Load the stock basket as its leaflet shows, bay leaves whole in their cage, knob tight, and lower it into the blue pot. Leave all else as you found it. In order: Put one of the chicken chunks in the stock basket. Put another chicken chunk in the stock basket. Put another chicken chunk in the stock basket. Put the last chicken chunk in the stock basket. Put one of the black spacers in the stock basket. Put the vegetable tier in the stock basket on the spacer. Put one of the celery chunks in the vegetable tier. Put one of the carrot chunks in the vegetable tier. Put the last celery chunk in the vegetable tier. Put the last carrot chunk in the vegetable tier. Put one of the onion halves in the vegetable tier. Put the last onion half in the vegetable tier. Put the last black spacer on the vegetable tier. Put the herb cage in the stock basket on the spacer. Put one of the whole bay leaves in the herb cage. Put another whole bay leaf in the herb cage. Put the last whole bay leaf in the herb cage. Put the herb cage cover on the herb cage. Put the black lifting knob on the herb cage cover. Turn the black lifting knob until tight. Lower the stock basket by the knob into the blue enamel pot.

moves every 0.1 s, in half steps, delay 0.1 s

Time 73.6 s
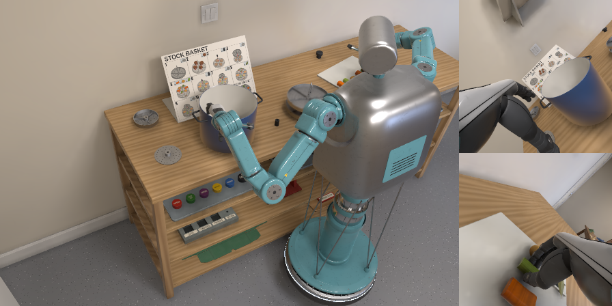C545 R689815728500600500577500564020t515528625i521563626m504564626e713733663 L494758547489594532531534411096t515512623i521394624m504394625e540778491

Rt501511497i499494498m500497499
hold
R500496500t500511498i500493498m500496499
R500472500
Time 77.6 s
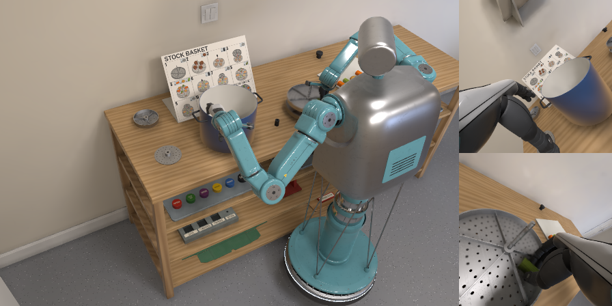C545 R615802646501600500533500594017t515530625i521562625m504563625e657722661 L494758547489594532531534411096t515512623i521394624m504394625e539779491

Rt501505498i500496499m500498499
Rt499500500i500499500m500499500
Rt500499500i500501500m500501500
Rt500499500i500502500m500502500
Rt500499500i500503500m500503500
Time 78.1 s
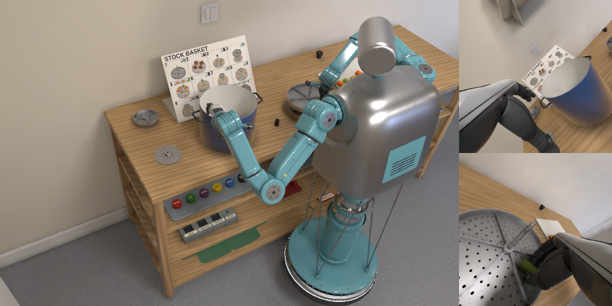C545 R615802646500600500533500594020t515528625i521563626m504563625e657722661 L494758547489594532531534411096t515512623i521394624m504394625e539779491

Rt500498500i500503500m500503500
Rt500495500i500505500m500505500
Rt500496500
hold
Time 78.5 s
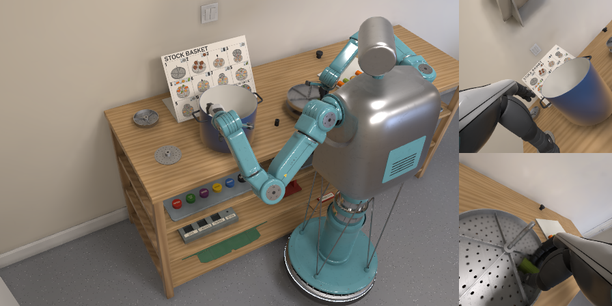C545 R615802646500600500533500594026t515526625i521567626m504568625e657722661 L494758547489594532531534411096t515512623i521394624m504394625e539779491

hold
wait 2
R500470500t500498500i500503500m501502500
R504442505500502500500
R526442530500506500500m500502500e546456507
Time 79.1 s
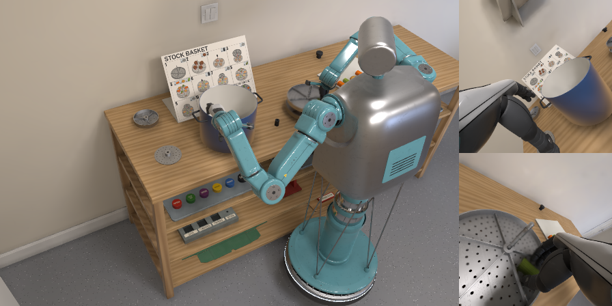C545 R615800646500600500533500594032t515523625i521570626m504570625e658721661 L493758547489594532531534411096t515512623i521394624m504394625e539779491

R549458558500512500500e575464516
R567480579500516500500e595482520
R576500590500518500500e601498518
R579506596500518500500e600504511
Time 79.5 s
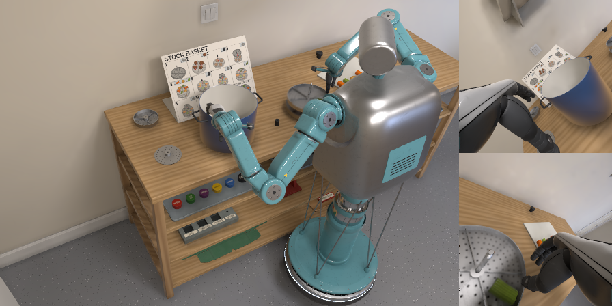C545 R624790657500600499540500591035t515522625i521573626m504572625e672714664 L494758547489594533531534411096t515512623i521394624m504394625e540779491

R580508594500518500500e596504503
R580510594502518499500e589510499
R579510593502518499500e578508495
R579510593502520499500e569512490
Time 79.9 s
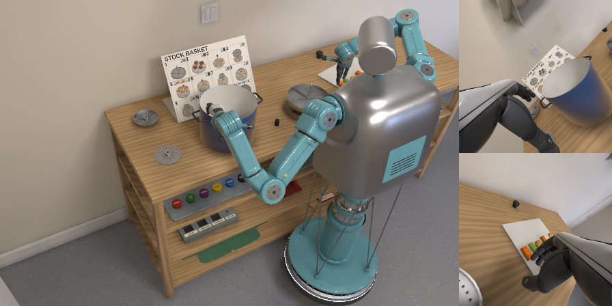C545 R641792677500600499552501585035t515522625i521573626m504572625e693715666 L494758547489594533531534411096t515512623i521394624m504394625e540779491

R578508594501518502500e562512488
R579510593500518500500e555520489
R580510594502518499500e550532490
R579512593502518499500e534530494
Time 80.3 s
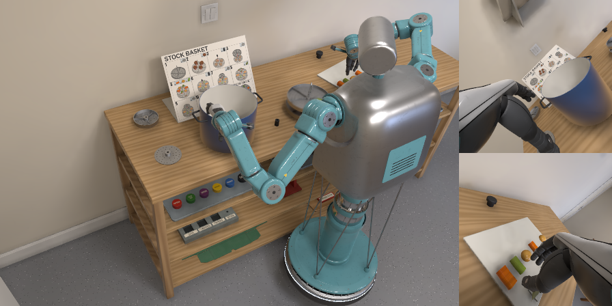C545 R658794698500600499564501577035t515522625i521573626m504572625e707718664 L494757547489594533531534411096t515512623i521394624m504394625e540779491

R578516591503518500500e520518496
R570526582503516500500
R558538569503514500500
R531548542
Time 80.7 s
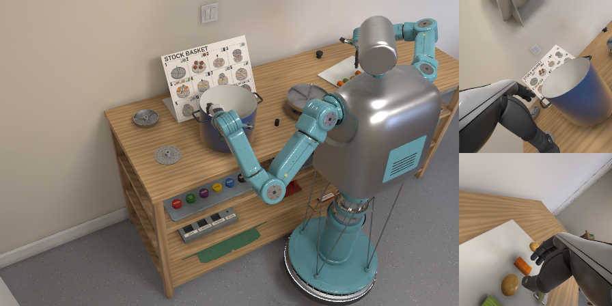C545 R674798717500600499573501568035t515522625i521573626m504572625e713723663 L494758547489594532531534411096t515512623i521394624m504394625e540778491

R509550516
R498534501500500500500
hold
hold
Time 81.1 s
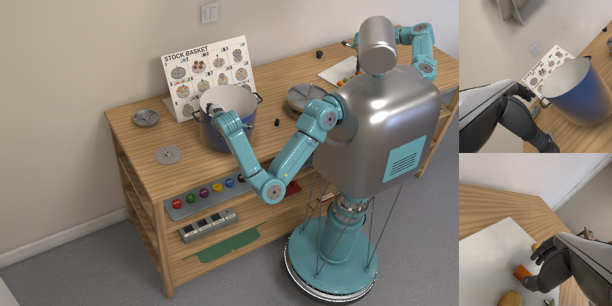C545 R679807723500600499576500565035t515522625i521573626m504572625e711728664 L493758547489594532531534411096t515512623i521394624m504394625e540779491

hold
R497510500502502499500
R494522500503504500500
R494528500
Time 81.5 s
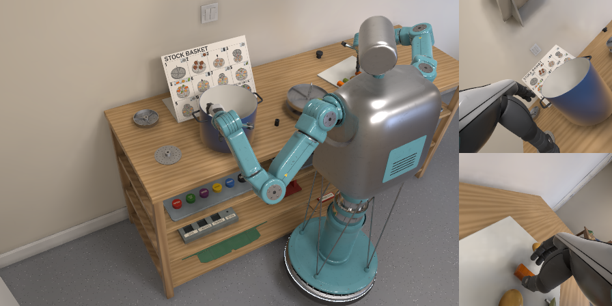C545 R678808722500600500576500565035t515522625i521573626m504572625e710729664 L494758547489594532531534411096t515512623i521394624m504394625e540778491

R499526498500502500500
R500516500
hold
hold
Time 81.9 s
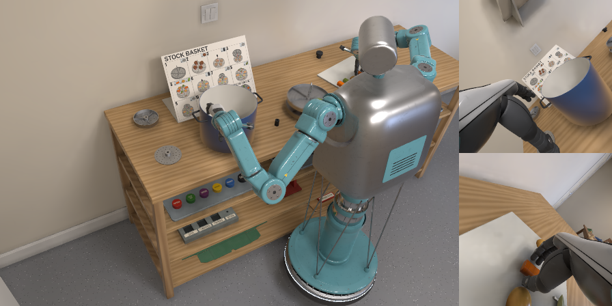C545 R678813722500600500577500564035t515522625i521573626m504572625e708731665 L494758547489594532531534411096t515512623i521394624m504394625e540779491

hold
R501504502t500506500i500494500m500495500
R503508500
Rt500506500i500494500m500495500
R500502500t500505500i500494500m500495500
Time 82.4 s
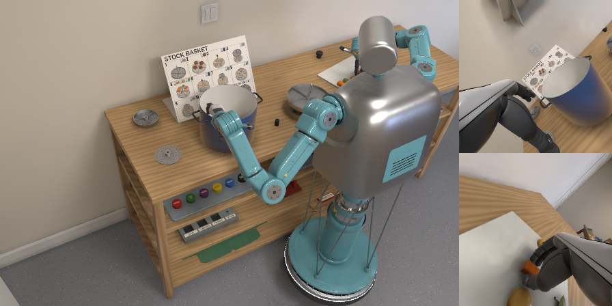C545 R678814722500600500577500564027t515526625i521568626m504569625e708732665 L494758547489594532531534411096t515512623i521394624m504394625e540779491

Rt500505500i500494500m500495500
Rt500501500i500498500m500499500
Rt501505498i500497498m500499499
R500502500t501510497i500494498m500498499
Rt501512497i499493498m500497499
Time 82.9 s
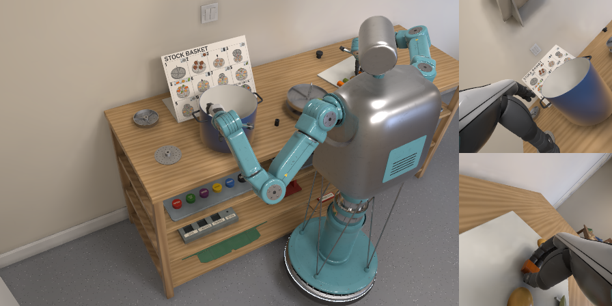C545 R678814722500600500577500564021t515528625i521564626m504566625e708732665 L494758547489594532531534411096t515512623i521394624m504394625e540779491

hold
R500496500i499492498
R500472500i500492498m500496499
R495444497
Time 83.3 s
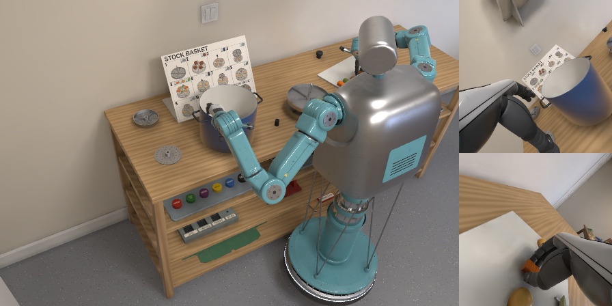C545 R678814722500600500577500564020t515529624i521564626m504566625e708732665 L494758547489594532531534411096t515512623i521394624m504394625e540779491

R469436480500506500500
R437442459500512500500
R411456445500516500500e450478512
R401468438500518500500e431484515
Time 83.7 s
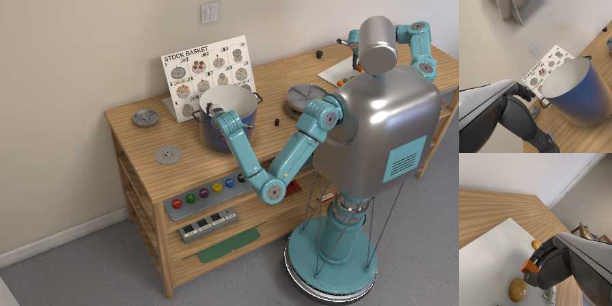C545 R669801717500600501581500559020t515529624i521564626m504565625e708727665 L494758547489594532531534411096t515512623i521394624m504394625e540779491

R398474435500518500500e420490515
R398476435497518500500e416492510
R396476437497518500500e409496505
R396478437498518501500e406496500
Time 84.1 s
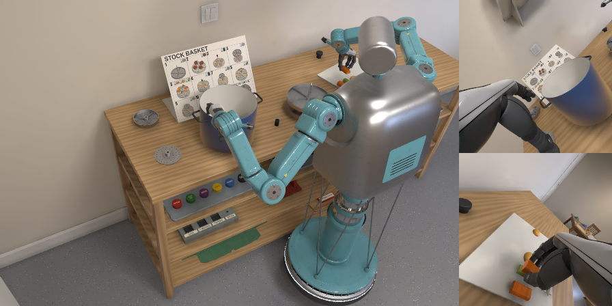C545 R648795703500600500588500548020t515529624i521564626m504565625e692724667 L494758547489594532531534411096t515512623i521394624m504394625e540779491

R398478435500518500500e403490492
R399478434500518500500e398480483
R398476435500518500500e393470472
R399476437498518501500e391464460
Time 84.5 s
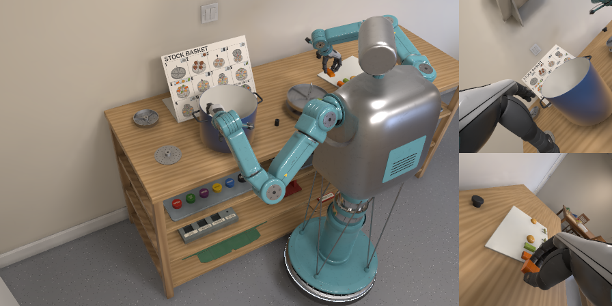C545 R626790689500600501593500536020t515529624i521564626m504565625e671722665 L494758547489594532531534411096t515512623i521394624m504394625e540779491

R399478437498518501500e394482455
R401482438500518500500e400508452
R407500443500516500500e412536455
R424520453500512500500e430556460
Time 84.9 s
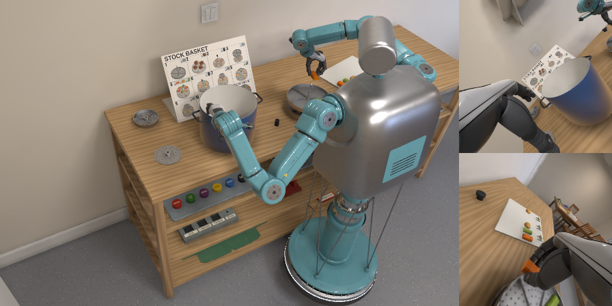C545 R604786675500600500597500523020t515529624i521564626m504565625e648718656 L493758547489594532531534411096t515512623i521394624m504394625e540779491

R458540473e462558478
R488548492498502501500e488550495
R500532500
R501512502501500502500
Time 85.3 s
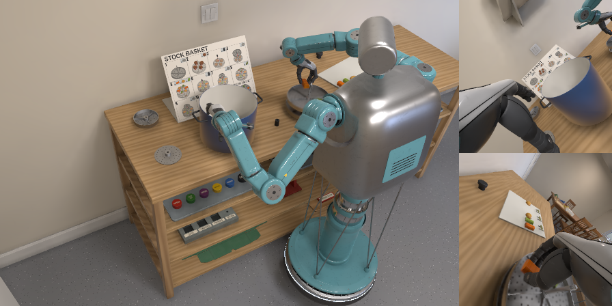C545 R596794670500600499598500518020t515529624i521564626m504565625e639730650 L494758547489594532531534411096t515512623i521394624m504394625e540779491

hold
hold
R501510502500502500500
R503522500500504500500
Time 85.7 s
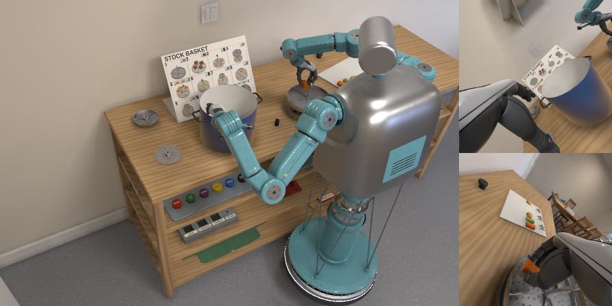C545 R596795670500600500598500518020t515529624i521564626m504565625e639731651 L494758547489594532531534411096t515512623i521394624m504394625e540779491

R502528499e500528500
R502526499e503530500
R503520500e501522502
R501514502e500516500
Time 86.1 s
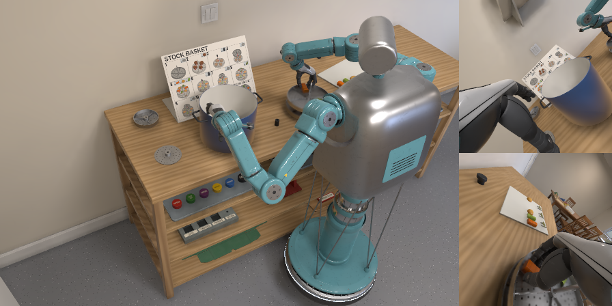C545 R597800670500600500599500517020t515529624i521564626m504565625e639736651 L494758547489594532531534411096t515512623i521394624m504394625e540779491

hold
hold
hold
Rt501508498i500494499m501497499
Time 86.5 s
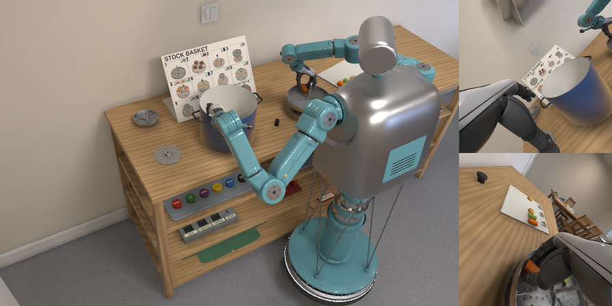C545 R597802670500600500599500516020t515529624i521564626m504565625e639738651 L494758547489594532531534411096t515512623i521394624m504394625e540779491

Rt500503500i500498500m500499500
Rt500499500i500501500m500501500
Rt500499500
Rt500499500i500502500m500502500
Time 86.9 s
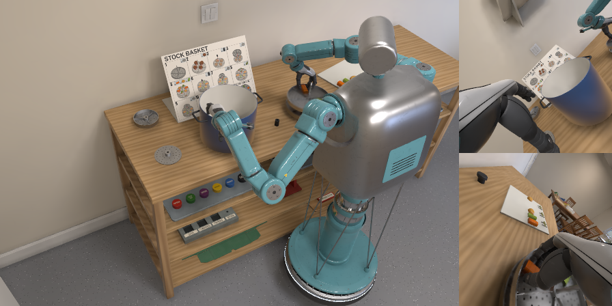C545 R597802670500600500599500517023t515527625i521565626m504566626e639738651 L494758547489594532531534411096t515512623i521394624m504394625e540779491

Rt500498500i500503500m500503500
Rt500495500i500506500m500505500
hold
Rt500498500m500502500
Ri500500499
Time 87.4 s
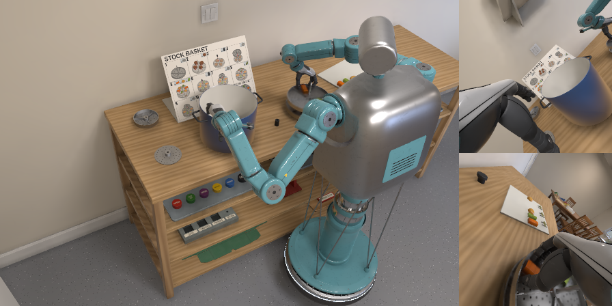C545 R597802670500600500599500517032t515523625i521571626m504571626e639738651 L494758547489594532531534411096t515512623i521394624m504394625e540779491

hold
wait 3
R500472500t501499499i500501500
R504444502
R533442516500492500500e538440528
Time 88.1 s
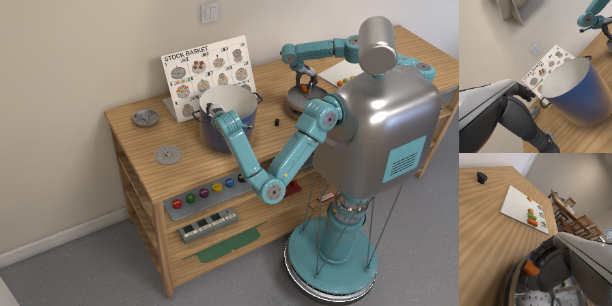C545 R597800670500600500599500517033t515523625i521571625m504571626e639737651 L493758547489594532531534411096t515512623i521394624m504394625e540779491

R566460535500484500500e565422541
R592482550499478498500e588422543
R604500555497474500500e599450543
R608510557499474498500e608472538
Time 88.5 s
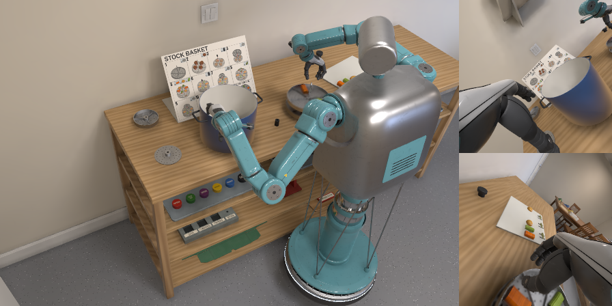C545 R609791677500600501596500527034t515522624i521572625m504571626e652722658 L494758547489594533531534411096t515512623i521394624m504394625e540779491

R608512557499474498500e607486531
R608512557500474500500e608488523
R607514555500474500500e612500516
R607516555500472500500e610502507
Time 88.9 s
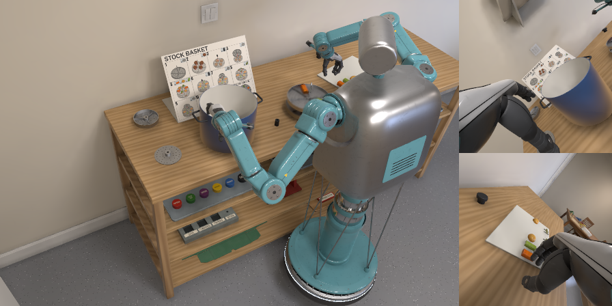C545 R632793689500600500589500545034t515522624i521572625m504571626e675718665 L494758547489594533531534411096t515512623i521394624m504394625e540779491

R605518556502474499500
R595528550502476499500
R577540542500480500500e577534494
R545550524e543538497
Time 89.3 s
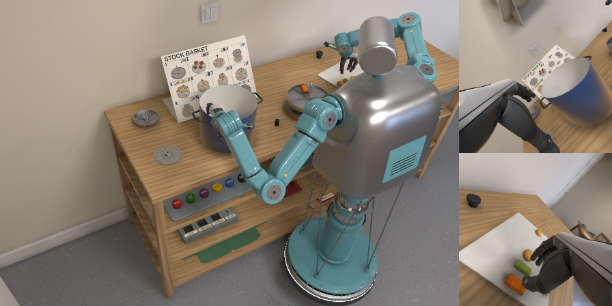C545 R654798701500600500579500562034t515522624i521572625m504571626e697719666 L494758547489594533531534411096t515512623i521394624m504394625e540779491

R516550510e507532502
R501532502502500499500
R499512498
hold
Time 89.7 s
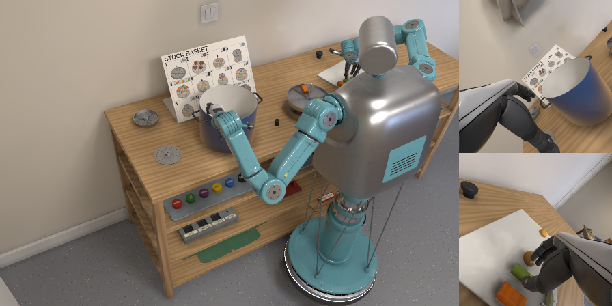C545 R660807704500600500576500566034t515522624i521572625m504571626e702726666 L493758547489594532531534411096t515512623i521394624m504394625e540779491

hold
R500512500
R499524498500502500500
R499530498
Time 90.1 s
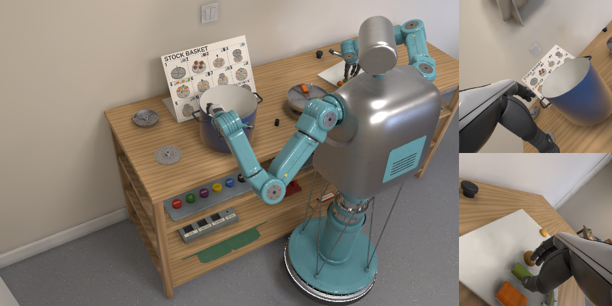C545 R660808704500600500576500565034t515522624i521572625m504571626e702726666 L494758547489594532531534411096t515512623i521394624m504394625e540779491

R499526498500502500500
R500516500
hold
hold
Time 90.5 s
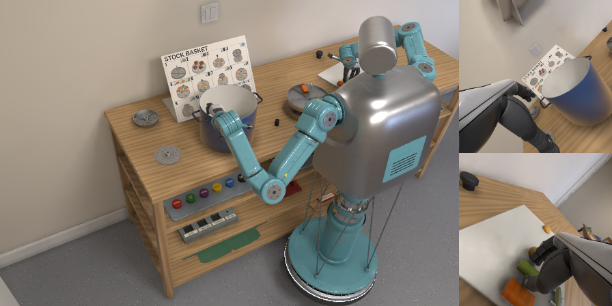C545 R660813704500600500577500564034t515522624i521572625m504571626e700729667 L494758547489594532531534411096t515512623i521394624m504394625e540779491

hold
R500504500t500504500i500496500m500494499
R500510500
Ri500496501m500494500
Rt500503500i500496500m500495500
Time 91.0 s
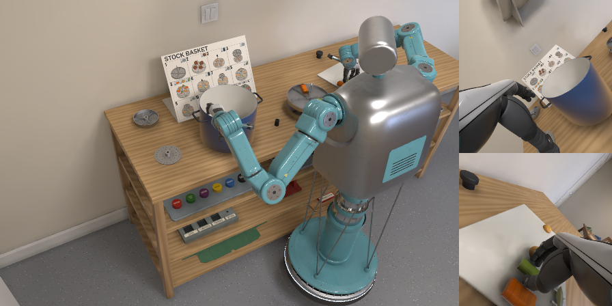C545 R660814704500600500577500564028t516525624i521569625m504567625e700730667 L494758547489594532531534411096t515512623i521394624m504394625e540779491

R500500500i500495500m500496500
Rt500503501i500494500m500495500
Rt499503500i500495500m500495500
Rt499499500i500494500m501500500
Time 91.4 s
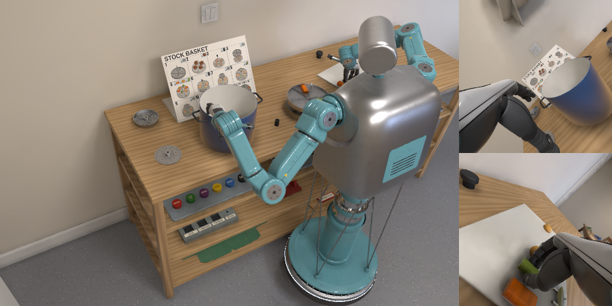C545 R660814704500600500577500564020t516527624i521563626m504562625e700730667 L494758547489594532531534411096t515512623i521394624m504394625e540779491

Rt500504499i500498499m501499499
Rt501509498i499497498m500498499
R500496500t501513497i499495498m500496499
R500472500
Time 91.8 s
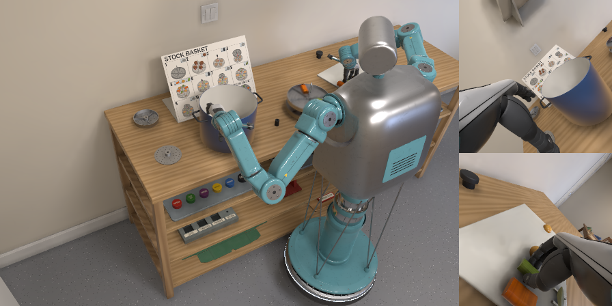C545 R660814704500600500577500564019t515527624i521561625m504561625e700730667 L494758547489594532531534411096t515512623i521394624m504394625e540779491

R494446500i500493498m500496498
R465438493500494500500m500495498
R430442487498488501500
R403456484500486500500
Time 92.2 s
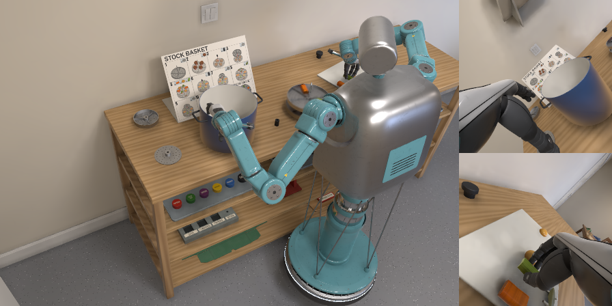C545 R657805703500600500576500566017t516528624i521561625m504561625e700726666 L494757547489594532531534411096t515512623i521394624m504394625e540779491

R389466483500484500500
R385474478500482500500e413490502
R387476474500482500500e411488496
R389476465500480500500e414488490
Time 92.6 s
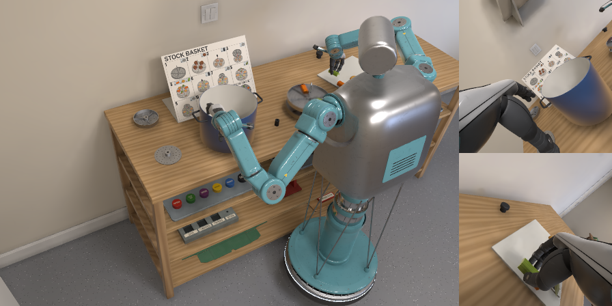C545 R635797699500600500567500574017t516528624i521561625m504560625e684723667 L494758547489594532531534411096t515512623i521394624m504394625e540779491

R392474453500480500500
R400474441500480500500
R408476432500482500500
R416476422501482502500e434486476
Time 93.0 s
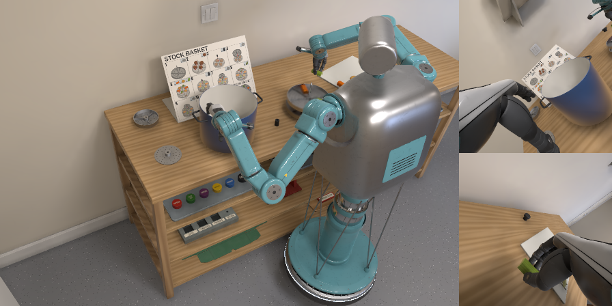C545 R612792689500600500556500583017t516528624i521561625m504560625e667722664 L494758547489594532531534411096t515512623i521394624m504394625e540779491

R422476414500482503500e437484473
R425478409498480501500e440488471
R431484409500482500500e436494466
R439502418500484500500e441502466
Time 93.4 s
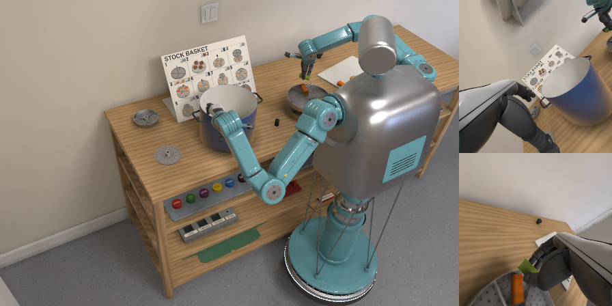C545 R594787671500600500544500590017t516528624i521561625m504560625e653719658 L494758547489594532531534411096t515512623i521394624m504394625e540779491

R450522434500486500500
R471538464
R489546488
R499532498e500526503
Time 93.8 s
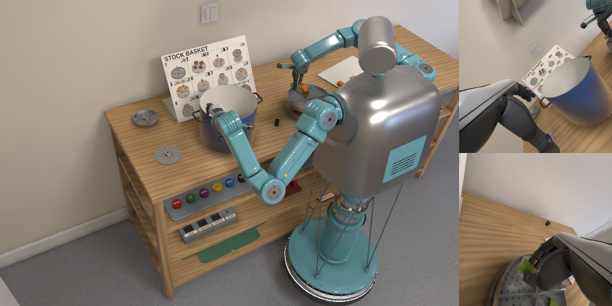C545 R584790658500600501535499594017t516528624i521561625m504560625e642722652 L493758547489594532531534411096t515512623i521394624m504394625e540779491

R501512502e504516505
hold
hold
R499512498498498501500
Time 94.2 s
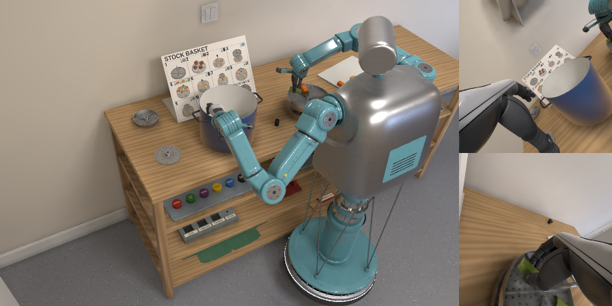C545 R584794657500600500535500594017t516528624i521561625m504560625e642725653 L494758547489594532531534411096t515512623i521394624m504394625e540779491

R500524497497496500500e500522503
R502528499e501532504
R500526500e503530503
R500520500e500520500
